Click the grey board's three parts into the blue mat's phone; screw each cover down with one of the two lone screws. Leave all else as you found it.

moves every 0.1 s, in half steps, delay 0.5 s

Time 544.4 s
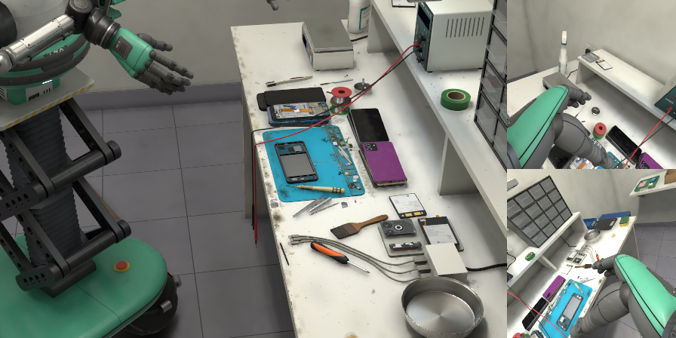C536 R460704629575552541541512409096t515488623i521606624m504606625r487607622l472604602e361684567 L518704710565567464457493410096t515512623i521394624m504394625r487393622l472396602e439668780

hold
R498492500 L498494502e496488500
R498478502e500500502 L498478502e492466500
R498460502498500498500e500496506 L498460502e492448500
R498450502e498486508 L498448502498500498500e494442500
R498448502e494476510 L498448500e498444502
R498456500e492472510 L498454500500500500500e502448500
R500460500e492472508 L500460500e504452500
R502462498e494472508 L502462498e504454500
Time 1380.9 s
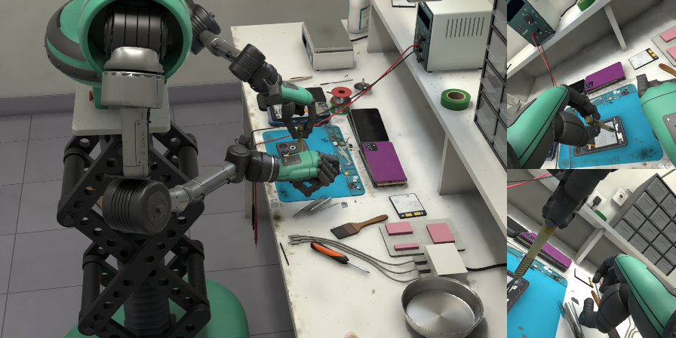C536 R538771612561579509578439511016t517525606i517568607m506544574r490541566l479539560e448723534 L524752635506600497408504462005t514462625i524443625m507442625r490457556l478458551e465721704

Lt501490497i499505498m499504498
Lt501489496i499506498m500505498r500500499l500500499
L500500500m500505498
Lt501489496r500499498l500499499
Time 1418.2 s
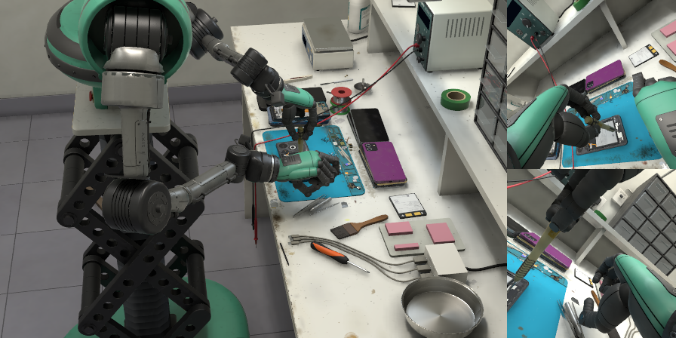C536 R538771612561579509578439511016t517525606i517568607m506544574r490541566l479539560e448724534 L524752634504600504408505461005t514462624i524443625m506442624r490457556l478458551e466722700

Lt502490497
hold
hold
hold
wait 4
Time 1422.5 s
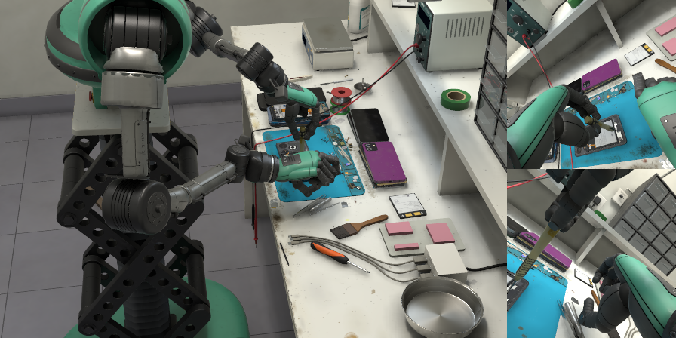C536 R538771612561579509578439511016t517525606i517568607m506544574r490541566l479539560e448723534 L526752635499600500405499469005t515462624i524443625m506442624r490457556l478458551e466721703

L500504500500538500500
L500504500500524500500
hold
Lt501488496m500505498
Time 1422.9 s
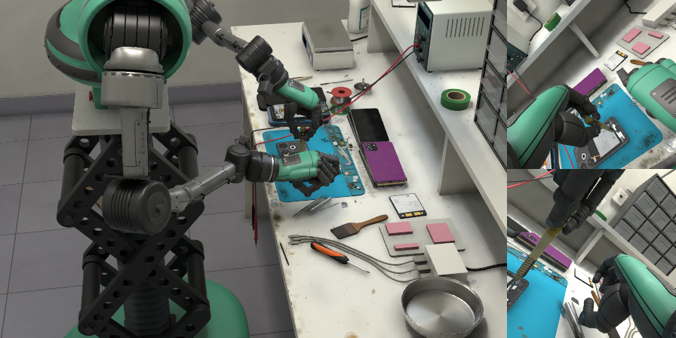C536 R538771612561579509578439511016t517525606i517568607m506544574r490541566l479539560e448724534 L526752634499600500400499507005t515462624i524443625m506442624r490457556l478458551e465716713

Li498507498
hold
Lt502488496
hold
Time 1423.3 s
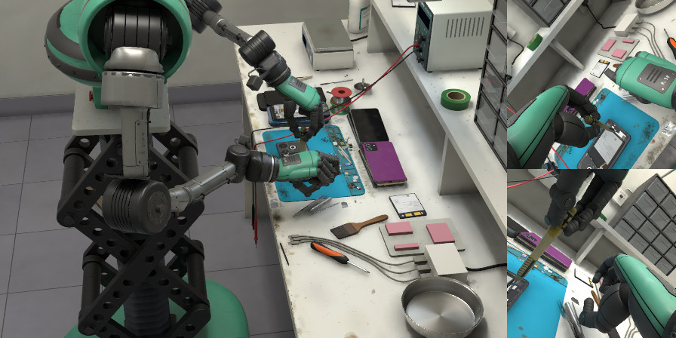C536 R538771612561579509578439511016t517525606i517568607m506544574r490541566l479539560e448724534 L526752634500600500403500525004t514462624i524443625m506442624r490457556l478458551e465713717

hold
hold
L498504502
L496502504t501489497i499506498m500504499
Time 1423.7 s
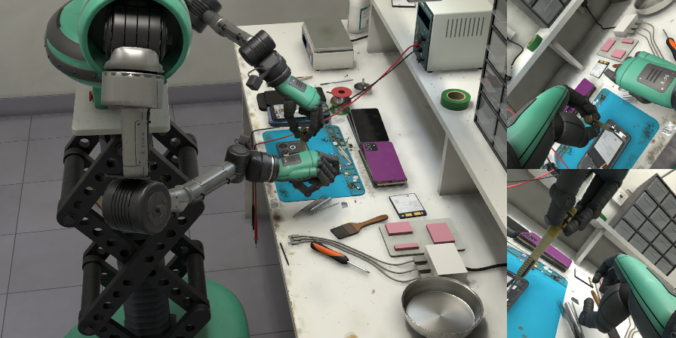C536 R538771612561579509578439511016t517525606i517568607m506544574r490541566l479539560e448724534 L526752634500600500403500525004t514462624i524443625m506442624r490457556l478458551e465713717

L496502504500502500500
L498504504500514500500
L500504502500528500500t502490497
L500504502500544500500t501492497i499505498m500503499
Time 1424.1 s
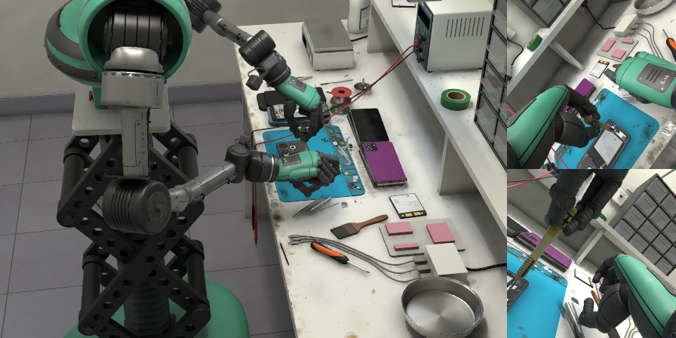C536 R538771612561579509578439511016t517525606i517568607m506544574r490541566l479539560e448724534 L526752634500600500403500525004t514462624i524443625m506442624r490457556l478458551e465713718

L500504500500554500500t501493497i499504498m500502499
L500502500500558502500t501494498i499504499
L500502500500556502500t501493498
L500502502500546500500t502489496i498506498m500504498
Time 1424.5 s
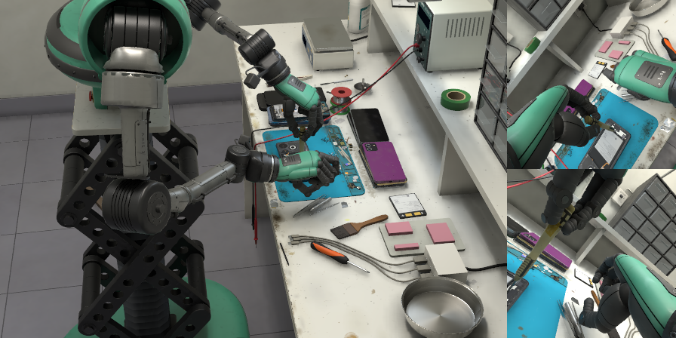C536 R538771612561579509578439511016t517525606i517568607m506544574r490541566l479539560e448724534 L525752635500600500406500535005t514462624i524443625m506442625r490457556l478458551e464711720

L500504502500534500500t502487496i498507498m500505499
L500504500500518500500t502488496i498506498
hold
Lt502489496
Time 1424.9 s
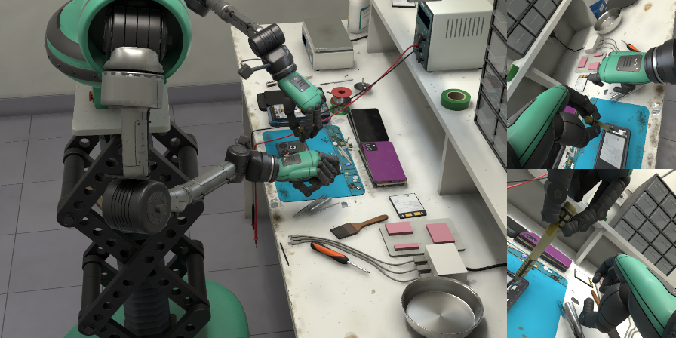C536 R538771612561579509578439511016t517525606i517568607m506544574r490541566l479539560e448724534 L525752634500600500427500569005t514462624i524443625m506442624r490457556l478458551e467705726

Lt501490497i499506498m500503499
L500500500t501491497i499505498
L500496502t501492497m500502499
L500496502500496500500i499504498
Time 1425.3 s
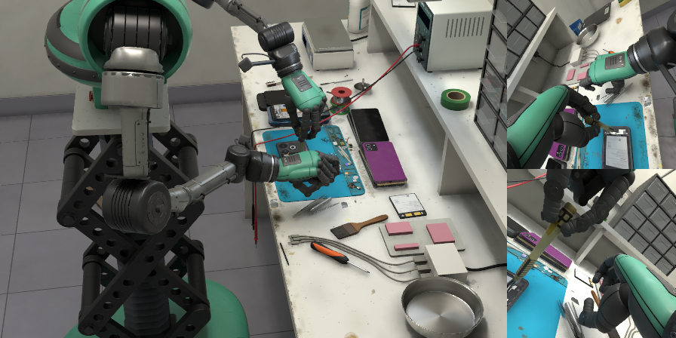C536 R538771612561579509578439511016t517525606i517568607m506544574r490541566l479539560e448724534 L525752634501600500439500579005t515462624i523443625m506442625r490457556l478458551e468702727

L500496500500480500500t501492498
L498496498500458500500t501491497i499506498m500504498
L498496498500436500500t501488496i499507498m500505498
L498496498502422498500
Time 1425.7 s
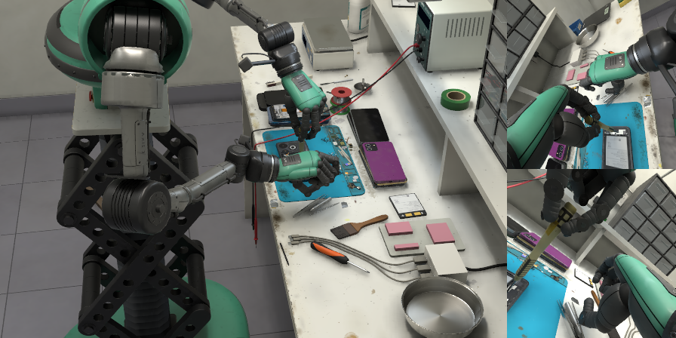C536 R538771612561579509578439511016t517525606i517568607m506544574r490541566l479539560e448724534 L525752635500600500439500579005t515462624i524443625m506442625r490457556l478458551e468702727

L498498496502416498500
L500498496502414498500
L500500498502414498500t502490497e504548422
L500502498502416498500i498506498
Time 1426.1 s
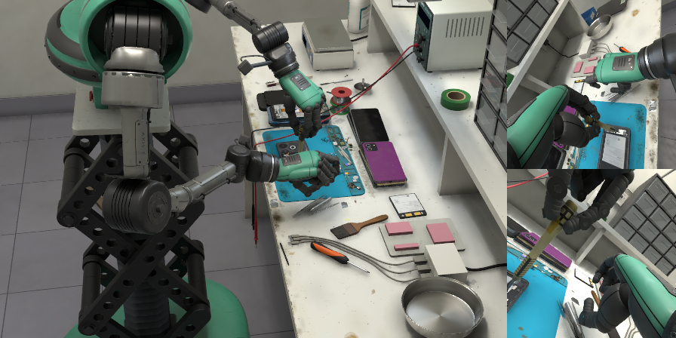C536 R538771612561579509578439511016t517525606i517568607m506544574r490541566l479539560e448724534 L525751635500600500419500558005t515462624i524443625m506442625r490457556l478458551e466707725

L500502498502430498500
L498502498502450498500t501491497m500504498
L500500500502474500500i499505498
L500500500
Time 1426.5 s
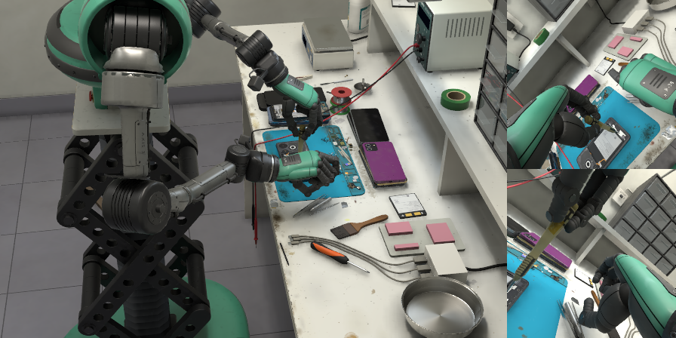C536 R538771612561579509578439511016t517525606i517568607m506544574r490541566l479539560e448724534 L525751634500600501400500500005t515462624i524443625m507442625r490457556l478458551e465718711

Lt501492497m500503499
Lt501491497
L500500500
L504502500t501489497i498506498m499505498
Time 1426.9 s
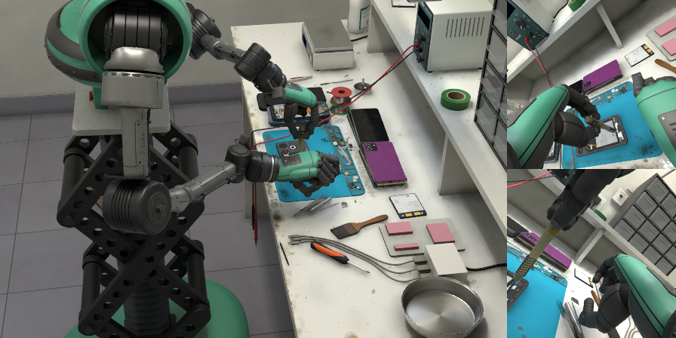C536 R538771612561579509578439511016t517525606i517568607m506544574r490541566l479539560e448724534 L525752634500600502407501462005t515462624i524443625m507442625r490457556l478458551e465723699

L506502502
hold
L502500500
Lt501491497m500504498
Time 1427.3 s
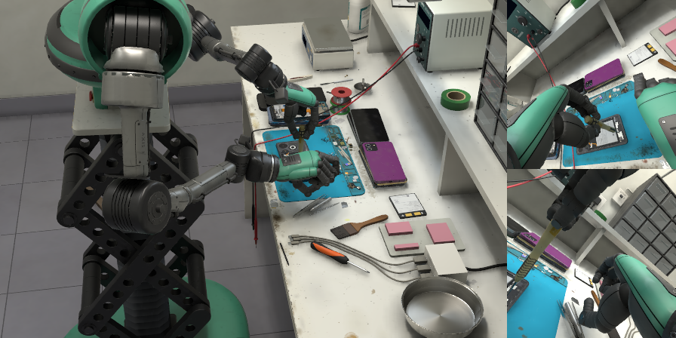C536 R538771612561579509578439511016t517525606i517568607m506544574r490541566l479539560e448724534 L525752634500600502407501462005t515462624i524443625m507442625r490457556l478458551e465723699

Lt501492497i499505498
Lt501493498m500503499
L500498500
Lt501492498
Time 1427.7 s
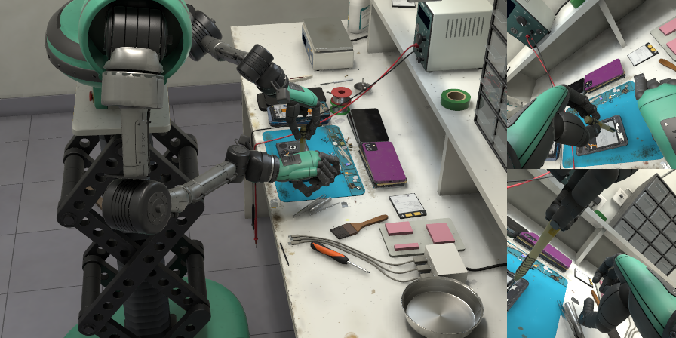C536 R538771612561579509578439511016t517525606i517568607m506544574r490541566l479539560e448724534 L526752634500600502407501462005t515462624i523442625m506442625r490457556l478458551e465723699

Lt501491497m500504498
hold
Lt501492497
hold
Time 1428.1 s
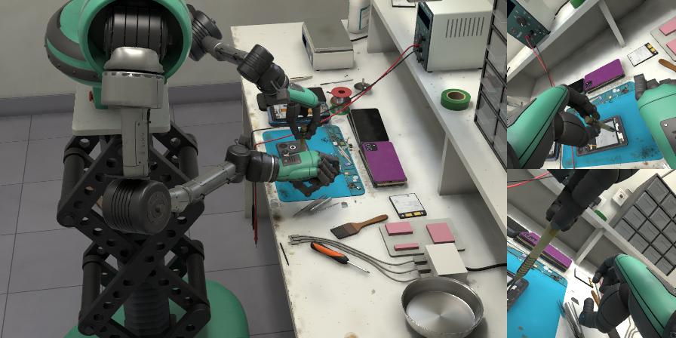C536 R538771612561579509578439511016t517525606i517568607m506544574r490541566l479539560e448724534 L526752634500600502407501462005t515462624i523442625m506442625r490457556l478458551e465723699

hold
L498500500t501489496i499506498
L496500500t501488496i499507498m500505498
hold
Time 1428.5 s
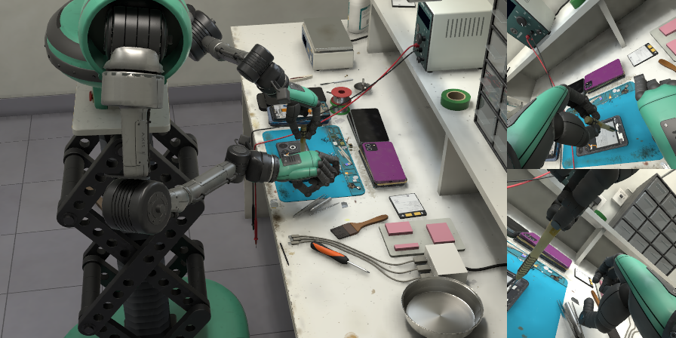C536 R538771612561579509578439511016t517525606i517568607m506544574r490541566l479539560e448724534 L526752634500600502407501462005t515462624i523442625m506442625r490457556l478458551e465723699

Lt501488496
L500502500
Lt501489496
hold
Lt501490497m500504498
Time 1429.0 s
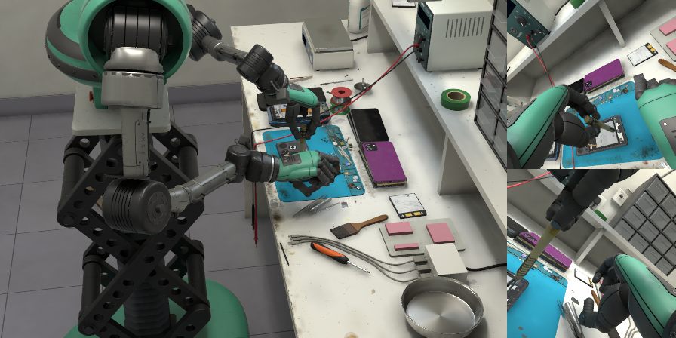C536 R538771612561579509578439511016t517525606i517568607m506544574r490541566l479539560e448724534 L525752634500600502407501462005t515462624i524443625m506442625r490457556l478458551e465723699

hold
hold
L500500500i499506498
hold
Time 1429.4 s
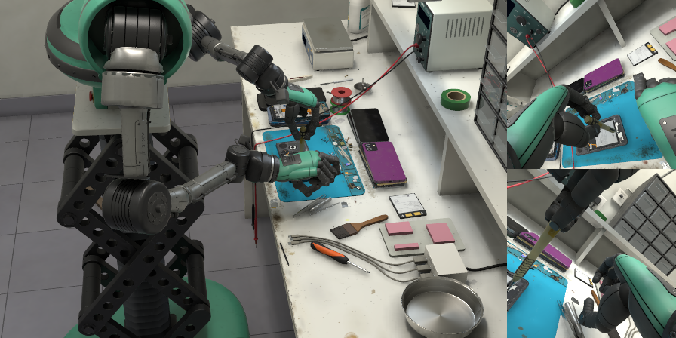C536 R538771612561579509578439511016t517525606i517568607m506544574r490541566l479539560e448724534 L525752634500600502407501462004t514462624i524443625m506442625r490457556l478458551e465723699

hold
L500498500t501491497i498505498m500504499
L500496500
Lt501492497
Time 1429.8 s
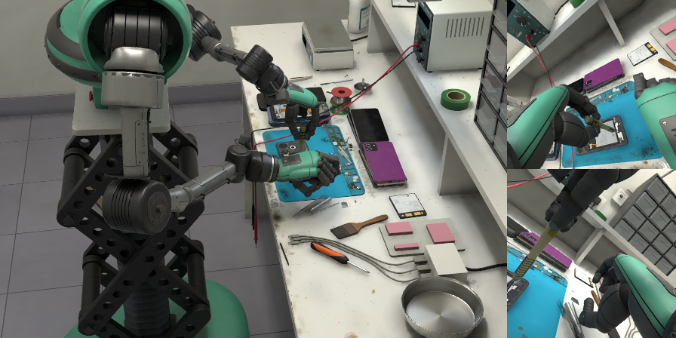C536 R538771612561579509578439511016t517525606i517568607m506544574r490541566l479539560e448724534 L525752634500600502407501462005t514462624i524443625m506442624r490457556l478458551e465723699

hold
L500498500
hold
Lt501489497i499506498m500504498
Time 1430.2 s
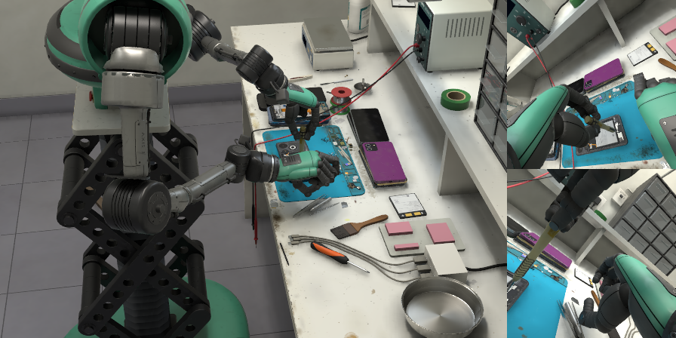C536 R538771612561579509578439511016t517525606i517568607m506544574r490541566l479539560e448724534 L525752634500600502407501462005t514462624i524443625m506442625r490457556l478458551e465723699

hold
L498500500500498498500
L496500500502498496500
L496498498504500492500
L498498500t501491497
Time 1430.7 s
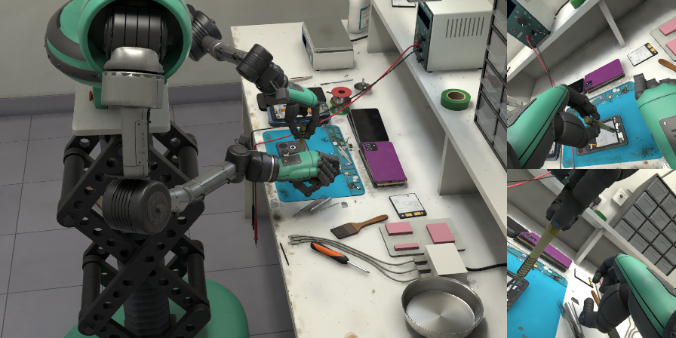C536 R538771612561579509578439511016t517525606i517568607m506544574r490541566l479539560e448724534 L526752634500600502407501462005t514462624i523443625m506442625r490457556l478458551e465723699

L498500500t501492497i499505498m500504498
hold
Lt501493498m500503499
Lt501491497
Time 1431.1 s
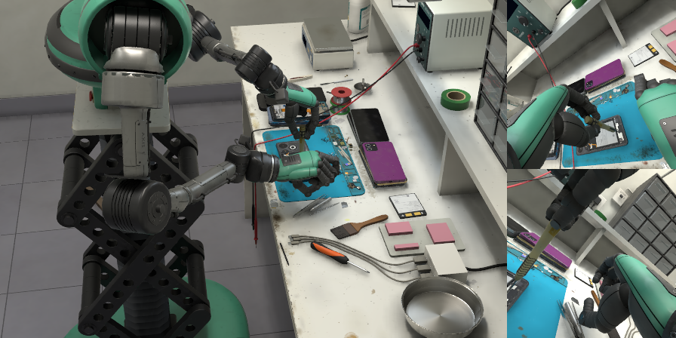C536 R538771612561579509578439511016t517525606i517568607m506544574r490541566l479539560e448724534 L525752634502600503408503461005t514462624i524443625m506442625r490457556l478458551e465723699

Lt501489496i499506498m500504498
hold
L498500500m500505498
hold
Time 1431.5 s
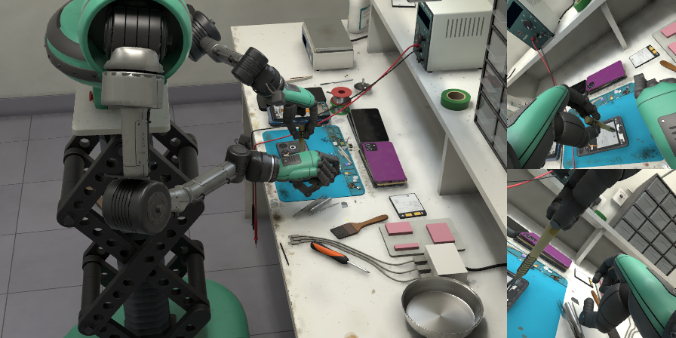C536 R538771612561579509578439511016t517525606i517568607m506544574r490541566l479539560e448724534 L525752634504600504408505462005t514462624i524443625m506442625r490457556l478458551e465723699

L498502500t501488497i498507498
Lt501488496m500506497
L500502500
L500502500t501490497i498506498m500505498
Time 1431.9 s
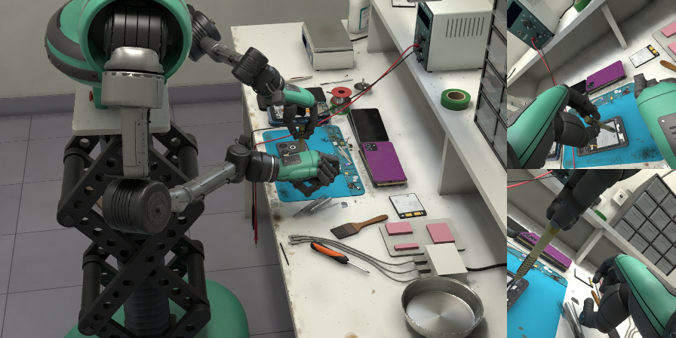C536 R538771612561579509578439511016t517525606i517568607m506544574r490541566l479539560e448724534 L525752634504600504408505462004t514462624i524443625m506442625r490457556l478458551e465723699

Lt501491497i499505498m500504498
Lt501492498m500503499
Lt501493498
hold
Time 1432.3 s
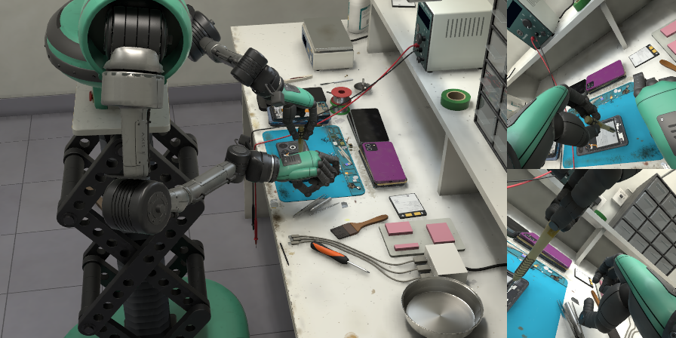C536 R538771612561579509578439511016t517525606i517568607m506544574r490541566l479539560e448724534 L525752634504600504408505462004t514462624i524443625m506442625r490457556l478458551e465723699

Lt501494498i499504499
L500498500
L500496500m500503499
Lr500500501l501500501
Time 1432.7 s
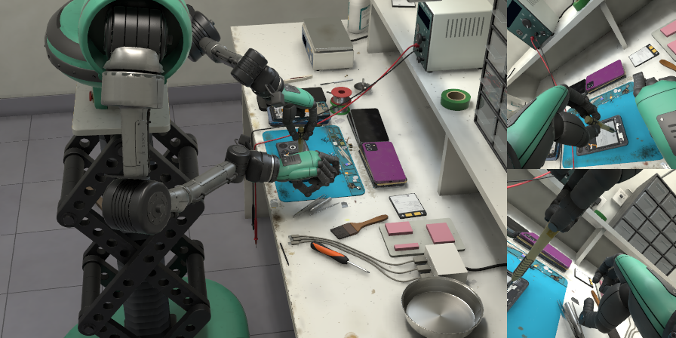C536 R538771612561579509578439511016t517525606i517568607m506544574r490541566l479539560e448724534 L525752634504600504408505462005t514462624i524443625m506442625r490457556l478458551e464723699

hold
hold
L500498498
L502498496m500502499
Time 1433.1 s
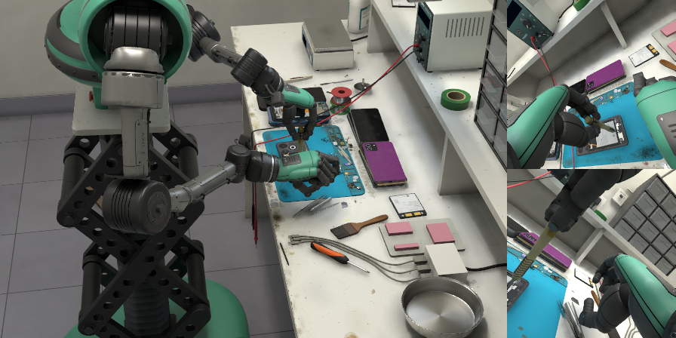C536 R538771612561579509578439511016t517525606i517568607m506544574r490541566l479539560e448724534 L525752634504600504408505462005t514463624i524443625m506442625r490457556l478458551e464723699

hold
hold
hold
hold
L500500502
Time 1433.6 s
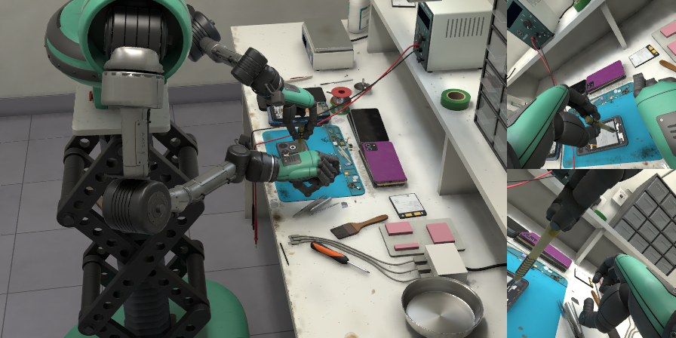C536 R538771612561579509578439511016t517525606i517568607m506544574r490541566l479539560e448724534 L525752633504600504408505462005t514463624i524443625m506442625r490457557l479458552e465723698

Le504496506
L500502500
L500502500
hold
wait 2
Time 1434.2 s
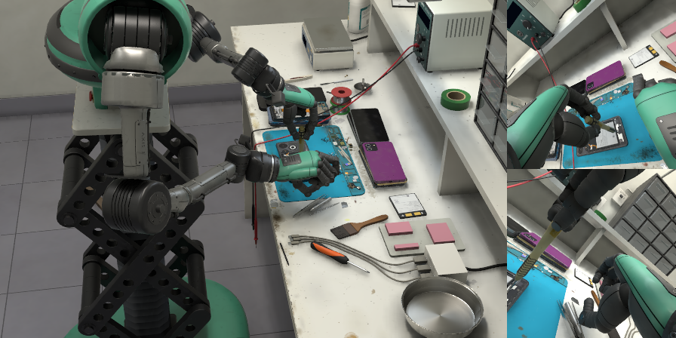C536 R538771612561579509578439511016t517525606i517568607m506544574r490541566l479539560e448723534 L525752634504600504408505462005t514462624i524443625m506442625r490457557l479458552e465723699

L500502500
L500504502498500500500
L500506508492500500500
L501506516486502501500m500503499
L501504514488512501500t501493498i498505498
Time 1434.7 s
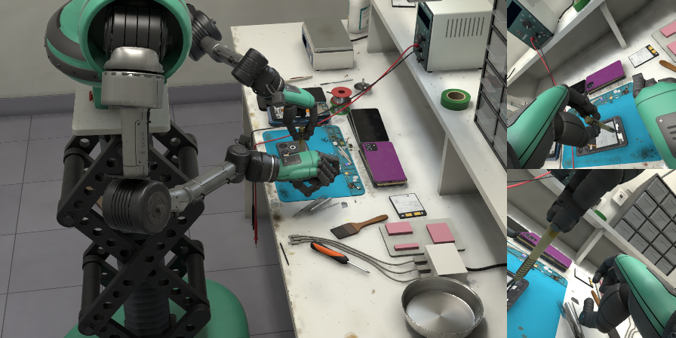C536 R538771612561579509578439511016t517525606i517568607m506544574r490541566l479539560e448723534 L525752634504600504408505462005t514462624i524443625m506442625r490457557l479458552e465723699

L502500506494524500500r499500499l500500499
L502502500500540500500m500504498
L502502498500550500500i499505498
L502502500500554500500t501492497
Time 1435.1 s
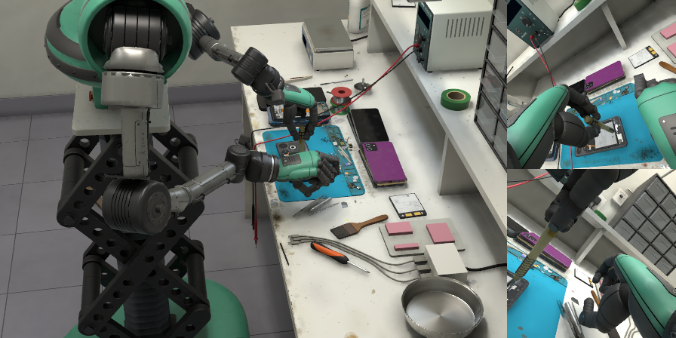C536 R538771612561579509578439511016t517525606i517568607m506544574r490541566l479539560e448723534 L525753635504600499408503462005t514462624i524443625m506442625r490457557l479458552e463723702

L502502502500556500500t501491497
L502502500500548500500t501490497i499506498m500504499
L502502500500536500500t502488496i499507498m500505498
L500502500500520500500m500506498
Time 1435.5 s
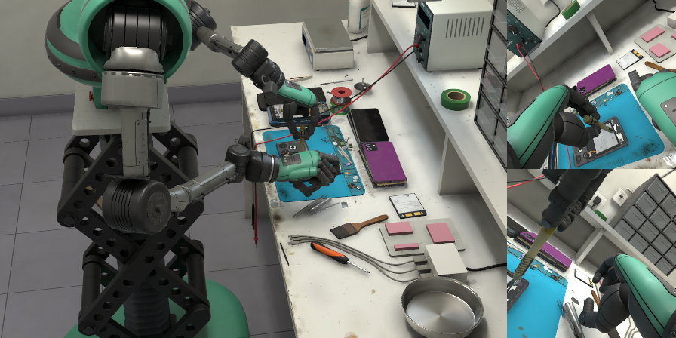C536 R538771612561579509578439511016t517525606i517568607m506544574r490541566l479539560e448723534 L525753635503600496401502488005t514462624i523443625m506442624r489457556l478458551e462719711

hold
Lm500505498
Lt501490497
Li498506498
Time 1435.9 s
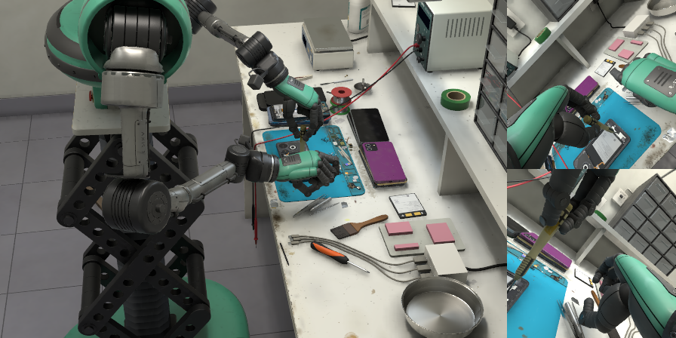C536 R538771612561579509578439511016t517525606i517568607m506544574r490541566l479539560e448723534 L526753635502600495403503522005t515462624i524443625m506442625r489457556l478458551e462713719

L500504500500500502500t501491497m500504498
L502504502498500504500t501491497i499505498
L504504504498504506500t501492498m500503499
L502504504498516504500
L502504500500530502500t501491497m500504499
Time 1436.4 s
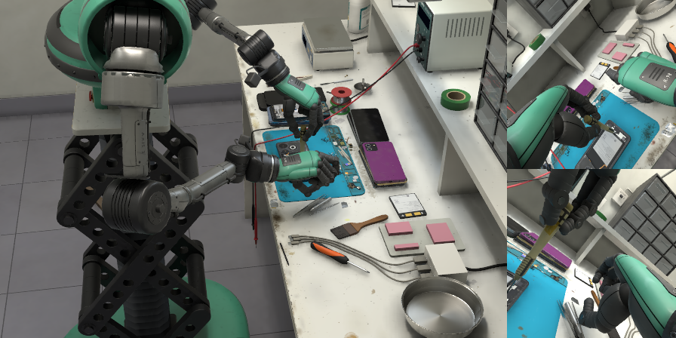C536 R538771612561579509578439511016t517525606i517568607m506544574r490541566l479539560e448723534 L526753635502600495403503525005t515462624i524443625m506442625r489457556l478458551e462713720

L502502498500544500500
L502504498500552500500
L502504500500554500500
L502502498500550502500
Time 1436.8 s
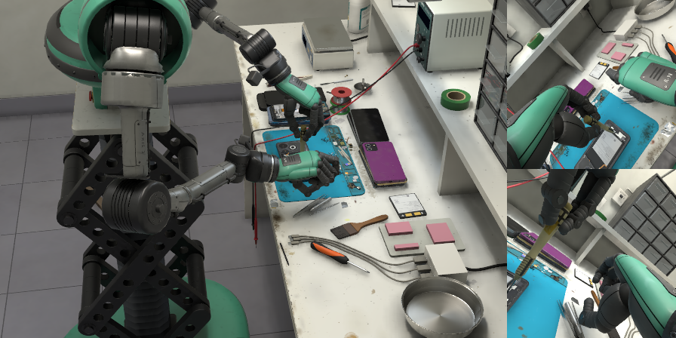C536 R538771612561579509578439511016t517525606i517568607m506544574r490541566l479539560e448723534 L526753636499600494404501528005t515463624i524443625m506442624r489457556l478458551e462711722

L502502498500540502500
L500504498500526500500
L500504500500512500500
hold
